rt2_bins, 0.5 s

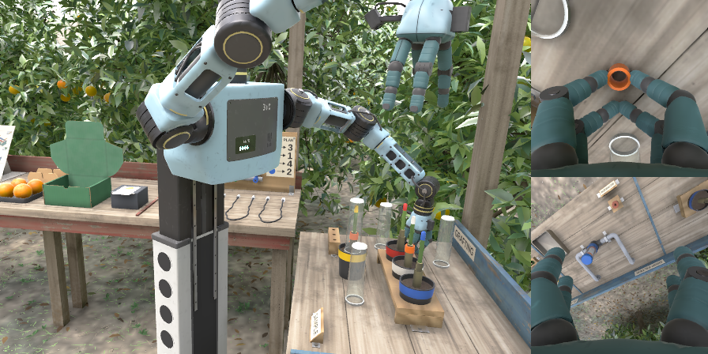R 557 -173 555, 0 0 -100, 0 100 0, 112, tips 19 -66 131, 19 66 131, -19 66 131, -19 -66 131. L 385 553 17, -8 3 -100, 39 92 0, 18, tips 19 16 130, 19 -18 130, -19 -5 126, -19 6 126. Base. Camera 744 -789 592, -58 78 -25, 80 60 3

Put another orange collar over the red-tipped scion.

0 128 128 128 128 128 128 0 128 128 128 128 128 128 128 128 128 128 128 128 129 123 174 128 128 107 247 128 128 128 128 128 128 128 128 129 128 128 129 128 128 128
